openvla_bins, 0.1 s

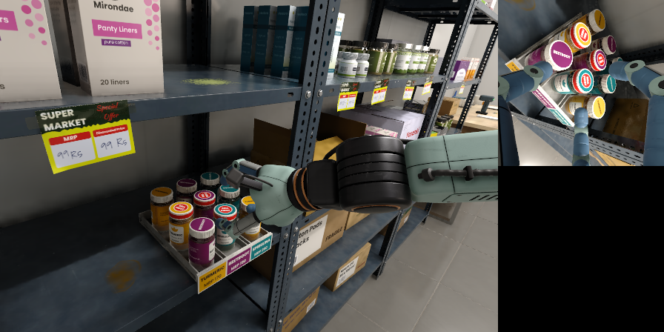R -26 67 501, -65 22 73, 45 -66 60, 68, tips 0 -42 146, 36 21 146, -36 21 146. Base. Camera 1295, 8 -91 -40

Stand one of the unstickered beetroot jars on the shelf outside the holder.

120 127 133 131 127 128 124 128 128 128 128 128 128 128 128 128 128 128 128
